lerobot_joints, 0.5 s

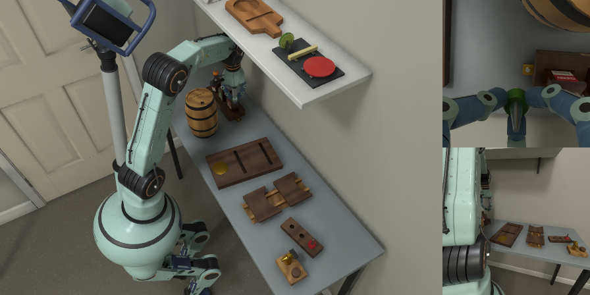R joints -37 13 92 -7 67 -35, 384 279 169, 0 -1 -100, 27 96 -1, 18, tips 0 -18 146, 15 9 146, -14 8 146. Torso joints 197. Base. Camera 83 -769 1176, 13 62 -77, 95 -29 -7
{"j1.pos": -37.0, "j2.pos": 13.4, "j3.pos": 91.7, "j4.pos": -7.1, "j5.pos": 66.9, "j6.pos": -35.0, "grip.pos": 13, "thumb_x.pos": 0.0, "thumb_y.pos": -17.5, "thumb_z.pos": 145.7, "index_x.pos": 15.4, "index_y.pos": 8.9, "index_z.pos": 146.0, "middle_x.pos": -13.9, "middle_y.pos": 8.5, "middle_z.pos": 146.2, "t1.pos": 196.6, "forward.pos": 0.0, "left.pos": 0.0, "turn_left.pos": 0.0}

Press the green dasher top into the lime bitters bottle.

{"j1.pos": -47.9, "j2.pos": 26.6, "j3.pos": 71.3, "j4.pos": -7.8, "j5.pos": 75.1, "j6.pos": -25.0, "grip.pos": 3, "thumb_x.pos": 0.0, "thumb_y.pos": 0.0, "thumb_z.pos": 136.1, "index_x.pos": -7.6, "index_y.pos": -4.4, "index_z.pos": 131.0, "middle_x.pos": 9.0, "middle_y.pos": -4.1, "middle_z.pos": 132.1, "t1.pos": 196.5, "forward.pos": 0.1, "left.pos": 0.0, "turn_left.pos": 0.0}
